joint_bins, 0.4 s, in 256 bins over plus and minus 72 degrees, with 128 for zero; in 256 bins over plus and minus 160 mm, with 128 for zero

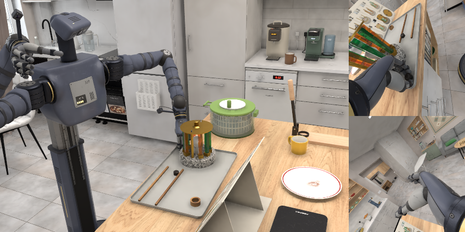R joints 86 64 -28 119 39 -95 124, 517 -380 647, 95 29 -13, 30 -95 5, 96, tips 15 -12 123, 21 106 124, 4 106 125, -13 107 122, -28 104 102. L joints 83 83 -120 116 79 -21 -12, 403 317 19, 0 0 -100, -71 70 0, 18, tips 15 -29 124, 24 -62 125, 6 -63 125, -10 -41 65, -21 -39 59. Torso joints 792. Camera 1409 -892 866, -60 70 -40, 77 63 -6

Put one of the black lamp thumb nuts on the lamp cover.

128 128 128 128 128 128 128 255 128 128 128 128 128 128 128 128 128 128 128 128 128 128 128 131 132 131 133 125 122 134 9 128 130 129 129 128 128 128 128 128 128 128 126 128 128 127 128
